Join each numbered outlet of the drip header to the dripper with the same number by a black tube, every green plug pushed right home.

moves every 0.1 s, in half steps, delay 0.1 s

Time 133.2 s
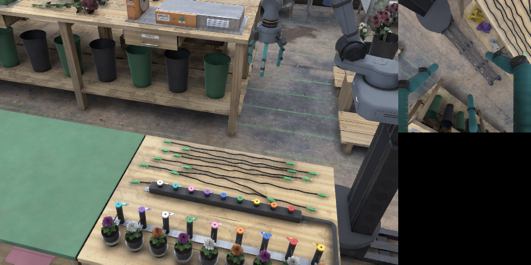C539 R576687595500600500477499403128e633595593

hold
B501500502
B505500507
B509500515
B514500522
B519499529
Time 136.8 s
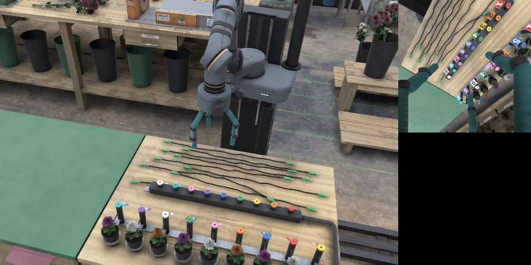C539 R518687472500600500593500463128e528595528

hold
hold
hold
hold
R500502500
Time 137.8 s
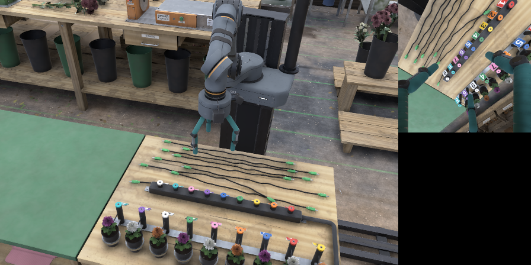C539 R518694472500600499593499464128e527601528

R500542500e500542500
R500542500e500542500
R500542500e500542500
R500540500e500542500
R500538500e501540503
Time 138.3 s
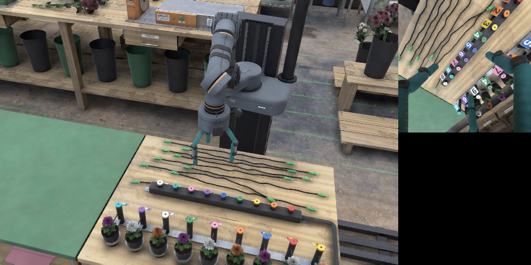C539 R518706472500600499593499464128e527613527

R500530500e501540503
R500514500e501524503
hold
hold
hold
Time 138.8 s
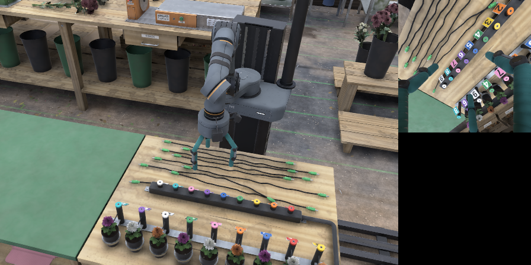C539 R518711472500600499593499464128e527620528

hold
R489506507505494504460
R481512515510486509460
R471518520513480512460
R465520525516476515460
R459522529517474518460
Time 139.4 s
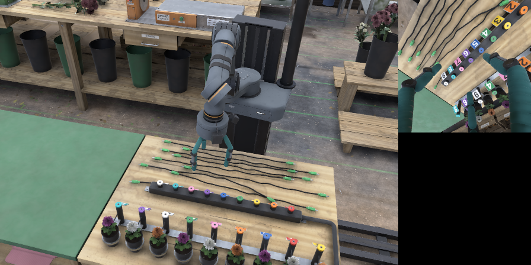C539 R514713474495600505596507473112e528621526

R459522529519472519460
R459524529519472519460
R459524529517472518460
R457524531517472518460
R456522533519472519460
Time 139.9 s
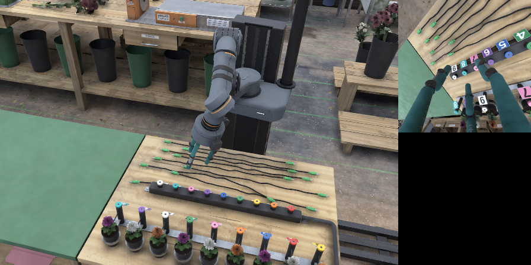C539 R504720482476595518597525500067e528623522

R457524531519474519468
R457526531517474518500
R456526533518474516500
R456524534518472516500
R456526533517472518500
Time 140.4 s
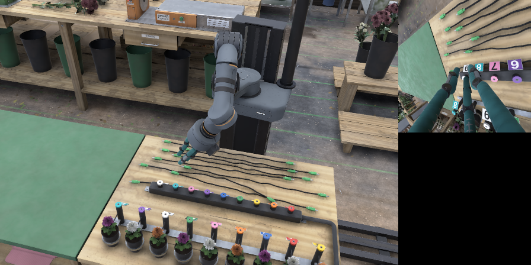C539 R490727492453585525587538533026e529626518

R456528533517472518500
R454528534519472519500
R453528536519472519500
R453530538517474518500
R453532538518474516500
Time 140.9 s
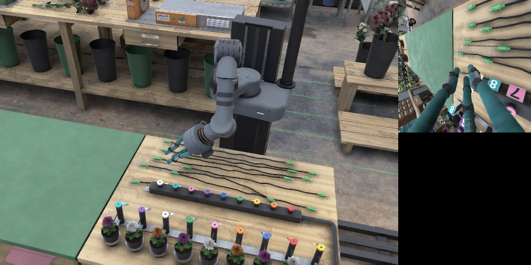C539 R479734500435572524569543558026e528630514

R453540536516474515500
R456548533514478515500
R466550523510484509500
R477548514506488506500
R487538508
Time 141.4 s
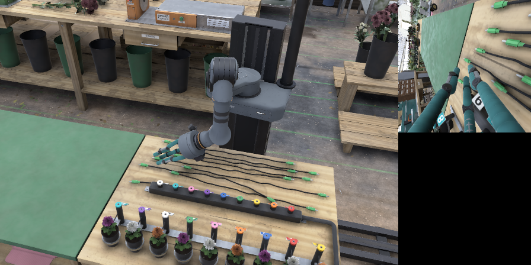C539 R467746509422559518549542576026e525643506

R492526504502496501500
R497514501502498501500
hold
hold
hold
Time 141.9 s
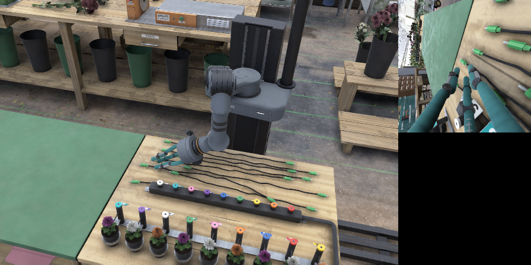C539 R465752511420557517545541579026e524651503

R485502508
R469506513
R457508518500498500500
R455510517
R462514513
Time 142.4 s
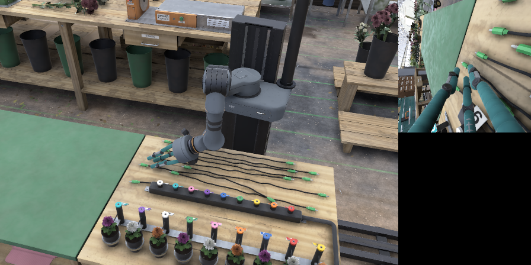C539 R459753513420557516545541579026e519652505

R472518508
R480520504
R486520504
R493512502
R496506501499498497490
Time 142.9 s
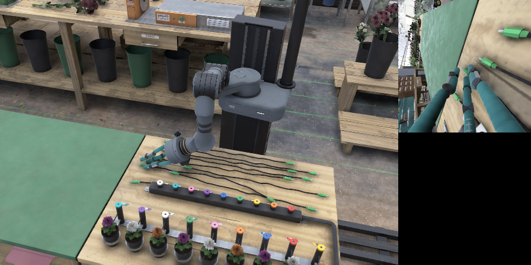C539 R452757515419557516545541579026e512656506

R496506501499498497490
R496506499501500498490
R496506499500500500478
hold
R500502500
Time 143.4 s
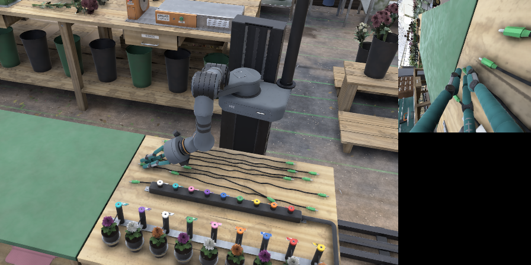C539 R452758515420558515545541579016e511656506

hold
hold
hold
hold
R499488497498500493500
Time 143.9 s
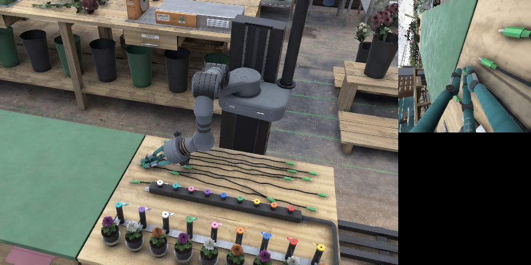C539 R452758516420558515545541579015e511656506

R499472496496500486500
R502454501494502477500
R506446506492504470500
R511448518489508467500
R513454531487512467500
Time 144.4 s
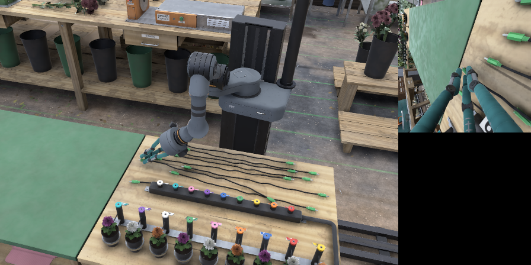C539 R453748516432572513554536576015e506635523

R518464543487514467500
R522470551487514469500
R525474556485516468500
R526476558485518468500
R525476556487518469500
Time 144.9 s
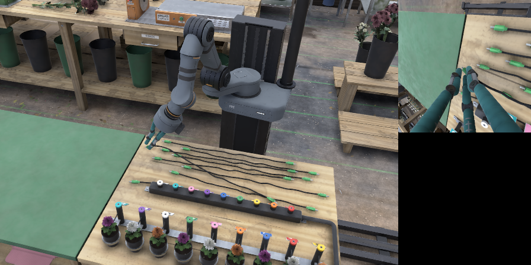C539 R457739527455589510570528565015e505621543

R525476556487516469500
R524478551485516468500
R524478549484518470500
R525480541482518469500
R525480533482518469500
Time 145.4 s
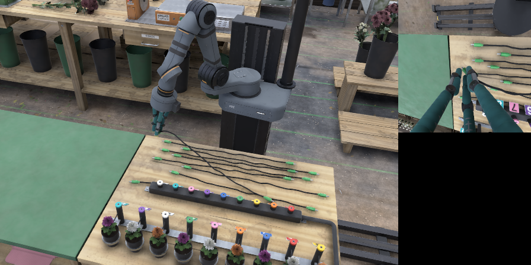C539 R463732541481598501585516550015e507615565

R524480522482520469500
R523482513482520469500
R519486500481522473500
R517488484481524475500
R515490467482524478500
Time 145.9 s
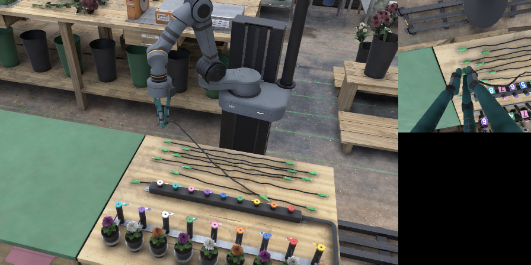C539 R469727546505599486595499532015e503615578

R510492449483526482500
R506498426483528486500
R503502409483528488500
R501504402484528491500
R498504399485526493500
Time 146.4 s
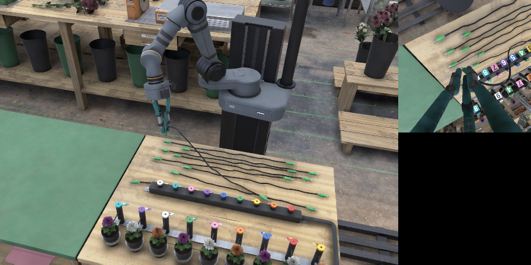C539 R471726530515593468599487509015e498616575

R499504397485526493500
R499504395485528493500
R499504395485528495500
R500504398485528495500
R500508406487526494500
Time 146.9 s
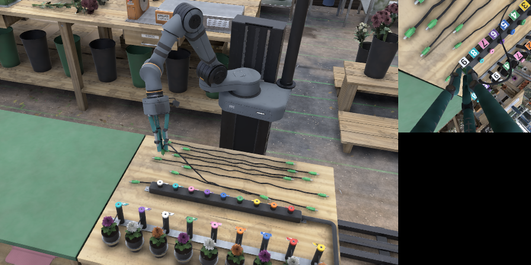C539 R471727503512587453597480486015e495619562

R500512414489524495500
R499524435490520497500
R500534458492518500500
R502532482496512501500e488518484
R501526496500508500500
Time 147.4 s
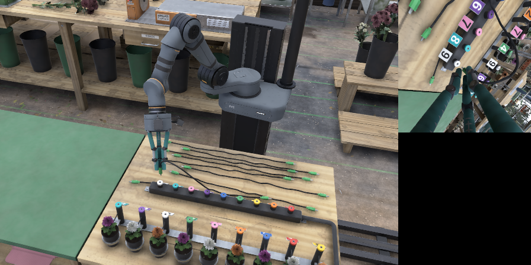C539 R471732483505582443591473469015e492624550

R499514502
R502506501
hold
hold
R497506501
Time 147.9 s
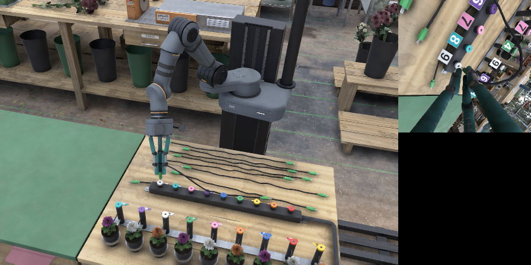C539 R471736482503582443590473465015e491626548

R493512502498500499500
R493514502
R497512501
R500512500
R500512500
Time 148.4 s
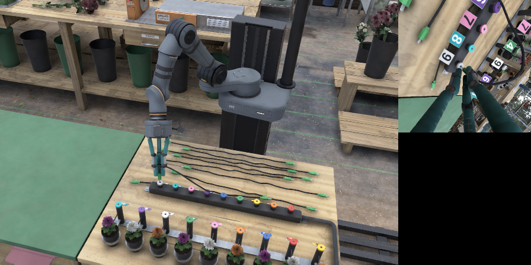C539 R470739483503582442590473466015e489628548

R499514502502500501500
R501516503
R501522503504500499500
R503530503509500499500
R503534503
